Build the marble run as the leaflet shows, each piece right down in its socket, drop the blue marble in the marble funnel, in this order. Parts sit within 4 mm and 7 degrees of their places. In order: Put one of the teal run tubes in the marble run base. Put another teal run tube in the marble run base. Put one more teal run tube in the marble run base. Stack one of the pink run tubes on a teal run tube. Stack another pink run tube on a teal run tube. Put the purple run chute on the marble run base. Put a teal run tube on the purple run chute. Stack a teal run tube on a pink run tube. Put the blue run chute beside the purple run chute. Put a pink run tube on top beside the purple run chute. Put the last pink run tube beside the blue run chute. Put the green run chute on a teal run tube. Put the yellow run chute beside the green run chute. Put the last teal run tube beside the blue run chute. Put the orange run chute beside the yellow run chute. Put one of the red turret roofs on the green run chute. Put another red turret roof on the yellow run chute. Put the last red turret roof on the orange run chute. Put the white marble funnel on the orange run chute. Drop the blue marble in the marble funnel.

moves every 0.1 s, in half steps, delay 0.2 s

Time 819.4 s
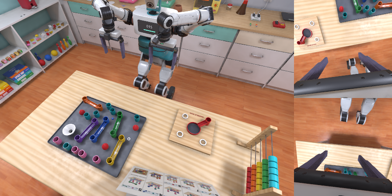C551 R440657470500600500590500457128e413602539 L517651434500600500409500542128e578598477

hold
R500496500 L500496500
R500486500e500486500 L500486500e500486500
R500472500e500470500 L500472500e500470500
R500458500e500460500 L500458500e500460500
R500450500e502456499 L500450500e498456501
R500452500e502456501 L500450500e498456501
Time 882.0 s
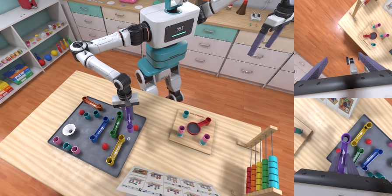C551 R476688363502599487403499478025e413614415 L639619422500600500414500449128e639566496

R611490512501468498500
R613490512501468498500e567496429
R614494515500468500500e575494431
R612498516498468499500e581496437
R611502518499468498500e583500446
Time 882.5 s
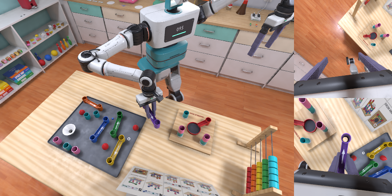C551 R507685366506599489414499449025e431614395 L639618422500600500414500449128e639566496

R612504516499468498500e588500451
R612510516501468498500e593502457
R612514516501468498500
R611518518499468498500
R610522515499468498500
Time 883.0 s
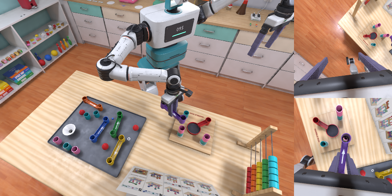C551 R538687371510599491433500425025e456615382 L639619422500600500414500449128e639566496

R608530515499468498500
R603536516499468498500
R584540512499472498500
R560540508499478498500
R532526503499488498500
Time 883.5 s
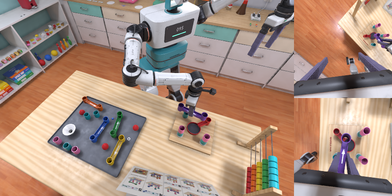C551 R566696376512599494458500409025e482620379 L640619422500600500414500449128e639566496

hold
hold
hold
hold
hold
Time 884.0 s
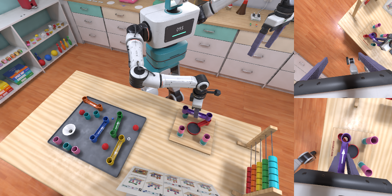C551 R570699376514599494463500407025e486622379 L639619422500600500414500449128e639566496

R512506508
R525514515
R524522517
R519526514
R511524507
R503520503e504502501
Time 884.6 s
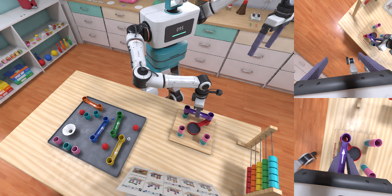C551 R574702378513599494463499407025e490624380 L640619422500600500414500449128e639566496

R500516500
R500514500
R500514500
R501516498
R501510498
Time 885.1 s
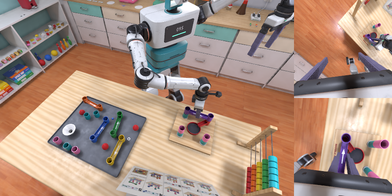C551 R575707379514599494463500407025e492625381 L639618422500600500414500449128e639566496

R500506500
hold
hold
R500506500500500500513
hold
hold
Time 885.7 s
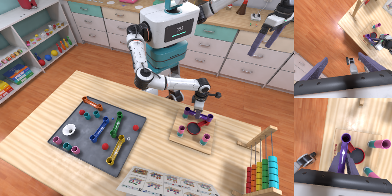C551 R575708379514599494463500407025e492626381 L639618422500600500414500449128e639566496

hold
hold
hold
R500486500
R501462498
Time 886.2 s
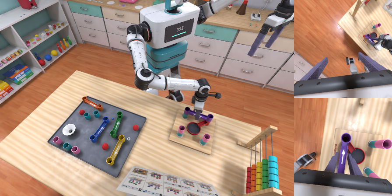C551 R575709379514599494463500407038e492626381 L639619422500600500414500449128e639566496

R486442498
R461430500502504501500
R432436498501508502500
R410450494501510504500
R398464493503510503509
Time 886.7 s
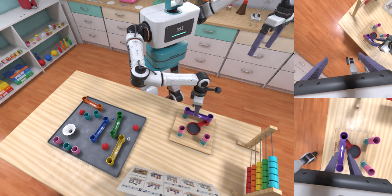C551 R569696379514599494461500408038e487621380 L640619422500600500414500449128e639566496

R392474493503510503500
R390478493503510505500
R391480491501510504500
R391484491501512504500e401486529
R390488493503512505500e405490536
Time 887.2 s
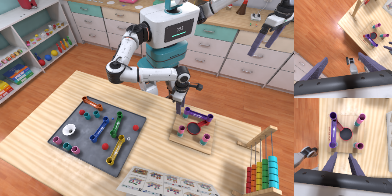C551 R541687377511599494452500412047e461616381 L639619422500600500414500449128e639566496

R390492493503510503500e407496545
R390498493503510503500e409500552
R389502495503510505500e413500559
R390508499503510505500
R391512503501512502500
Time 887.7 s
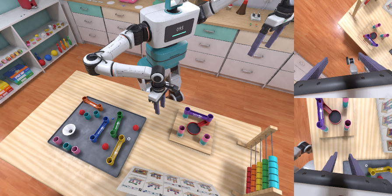C551 R508685375508600495443500418047e429614396 L639619422500600500414500449128e639566496

R391518505501512502500
R392520510501510504500
R393524512503510505500
R394524515503510503500
R394526517501512502500e457500588
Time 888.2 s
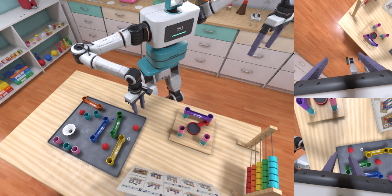C551 R481689377505600496435500424047e413614414 L639619422500600500414500449128e639566496

R394524517501512502500e464500588
R393522519501510502500e475498582
R395522519501510502500e480496580
R393524520503512503500
R393524519503512503500
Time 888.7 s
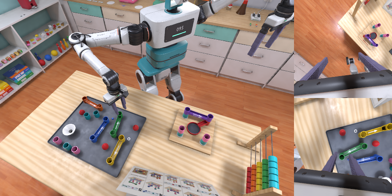C551 R448696382503600497427500431047e402613443 L639618422500600500414500449128e639566496

R395524519501510504500
R395524519501510504500e498498547
R395528519501510502500e500502539
R407532516502510501500e500502523
R426532511501508502500e500504515
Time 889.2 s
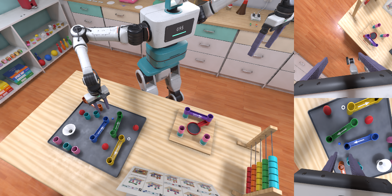C551 R422702387501600499421500439047e401612455 L639618422500600500414500449128e639566496

R453524506501506502500
hold
R496500499499500502500
hold
hold
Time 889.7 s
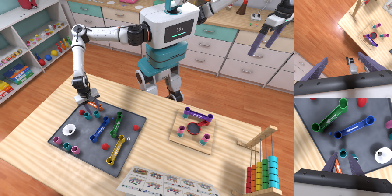C551 R408708389500600500418500443047e401613458 L639618422500600500414500449128e639567496

R500522500
R500544500
R501554498
R502552499e501514482 Le502500501
R500536500
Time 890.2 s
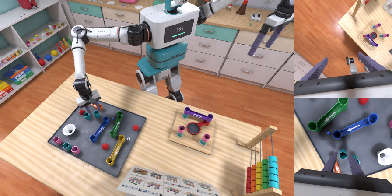C551 R408714389500600500418500443047e401613457 L639619422500600500414500449128e639567496

R500518500
hold
hold
R500500500500500500460
R500500500500500500460
R500500500500500500460
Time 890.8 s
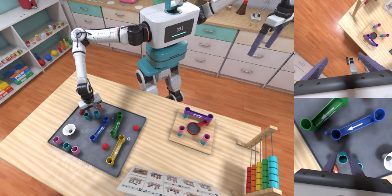C551 R408721389500600500418500443047e401615453 L639619422500600500414500449128e639567496

hold
R500500500500500500490
R500500500500500500490
R500496500500500500490
R500472500
R504444499
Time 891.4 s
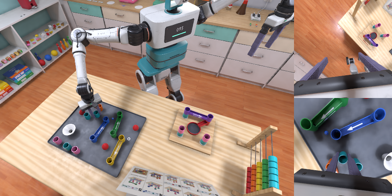C551 R408721389500600500418500443033e401615453 L639619422500600500414500449128e639567496

R525428499e501488521
R551426495502500501500e501494513
R577440492
R594458490504500501500
R603470489
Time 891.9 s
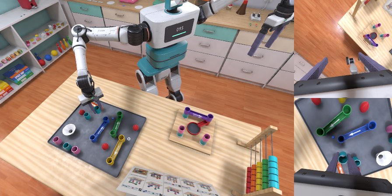C551 R419704388499600500418499443033e401612457 L639619422500600500414500449128e639567496

R605474487502500501500
R607478488502500501500e505510437
R607482488e514514425
R608486486e519510416
R609488488502500499500e527510410
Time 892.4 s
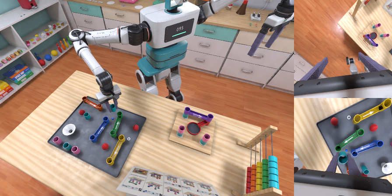C551 R447697385498600502418499443033e402613440 L639618422500600500414500449128e639566496

R607488488
R607490488
R608492490500500500500
R608492490
R609492488
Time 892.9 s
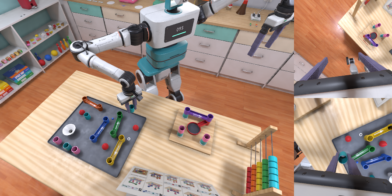C551 R474694382498600503418500443033e410615420 L639619422500600500414500449128e639566496

R608492490
R608492492e583496423
R608492490e587496432
R608490490e595498439
R608490492
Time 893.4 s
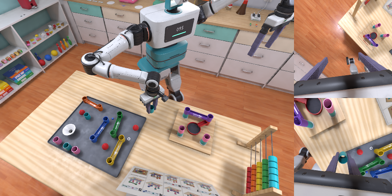C551 R507691379497600503418499443033e436615391 L639618422500600500414500449128e639566496

R608488492
R607488494
R609488495499500498500
R609488495
R609488495497500497500
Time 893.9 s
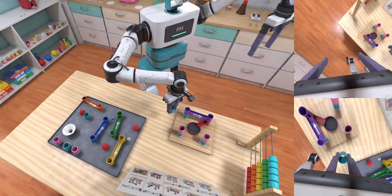C551 R537688377497600503418500443033e464615380 L639619422500600500414500449128e639567496

R609488495
R607490494497500497500
R607494494
R609500495497500497500
R607504494
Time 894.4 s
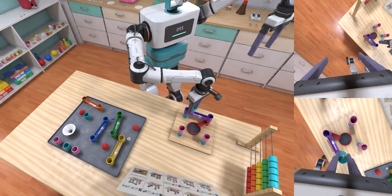C551 R567686376498600502418500443033e493615380 L639619422500600500414500449128e639567496

R593512494497500497500
R572516495
R539512494497500497500
hold
R499502498
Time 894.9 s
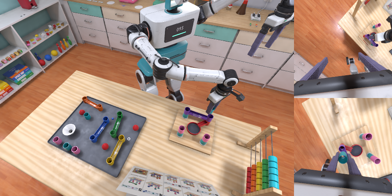C551 R588688375499600500418500443033e515617388 L640619422500600500414500449128e639567496

hold
hold
hold
R505506495
R511514491
R511522491
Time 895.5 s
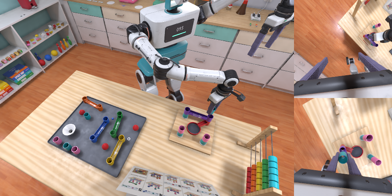C551 R588688375500600500418500443033e514617388 L639619422500600500414500449128e639567496

R508524494
R505522497
R502520499
R502516499
R500514500
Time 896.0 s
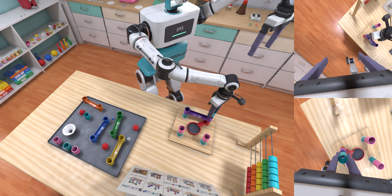C551 R590694373500600500418500443033e518620390 L639619422500600500414500449128e639567496

R500512500
R500512500
hold
hold
R500504500500498500514
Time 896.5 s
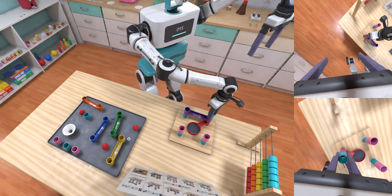C551 R591697373500600500418500443033e518622390 L639618422500600500414500449128e639567496

hold
R500504500500500500500
hold
hold
hold
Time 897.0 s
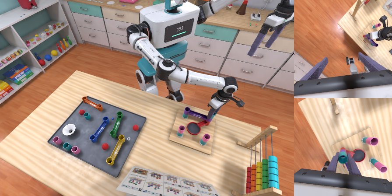C551 R591697373500600500418500443038e518622390 L639619422500600500414500449128e639567496

R499486502
R500460500
R484440500500498500500
R454434502498494499500
R423442500499490498500
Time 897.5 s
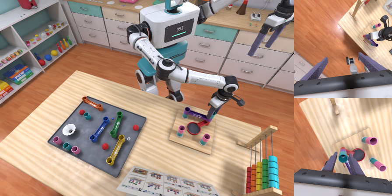C551 R591694373500600500418500443047e518620390 L639619422500600500414500449128e639567496

R402460500499486498500e391470460
R390476501498486499503
R387486502498486499500
R386494500499486498500
R386500500499486498500
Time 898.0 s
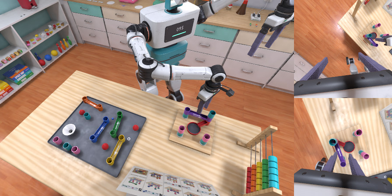C551 R567681373502600497425500434047e487611379 L639619422500600500414500449128e639566496

R385504502498486499500
R387508502498486499500
R387512502499486498500
R387516502499486498500
R387518502499486498500
